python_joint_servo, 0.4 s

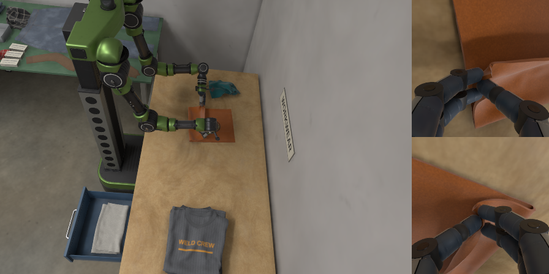R joints -1 15 83 32 -78 150, 552 -133 859, -28 19 -94, -80 -59 12, 0, tips 0 -7 145, 12 6 147, -12 7 147. L joints 4 6 89 57 -97 82, 520 119 860, 12 -30 -95, -14 -95 28, 0, tips 0 4 145, 12 -5 147, -12 -4 146. Torso joints 683. Base. Camera 425 -1239 2432, 7 57 -82, 99 3 10
right.servo_j([-0.009, 0.253, 1.450, 0.559, -1.369, 2.624])
right.gripper.move(0.000)
right.move_thumb(0.000, -0.007, 0.145)
right.move_index(0.012, 0.006, 0.147)
right.move_middle(-0.012, 0.007, 0.147)
left.servo_j([0.076, 0.107, 1.562, 1.002, -1.688, 1.424])
left.gripper.move(0.000)
left.move_thumb(0.000, 0.004, 0.145)
left.move_index(0.012, -0.005, 0.147)
left.move_middle(-0.012, -0.004, 0.146)
torso.move(0.683)
base.move(0.000, 0.000, 0.000)

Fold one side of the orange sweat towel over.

right.servo_j([-0.009, 0.369, 1.209, 0.577, -1.314, 2.580])
right.move_thumb(0.000, 0.017, 0.130)
right.move_index(0.012, -0.014, 0.136)
right.move_middle(-0.012, -0.015, 0.136)
left.servo_j([0.087, 0.199, 1.366, 1.021, -1.656, 1.361])
left.move_thumb(0.000, -0.024, 0.127)
left.move_index(0.012, 0.020, 0.134)
left.move_middle(-0.012, 0.016, 0.135)
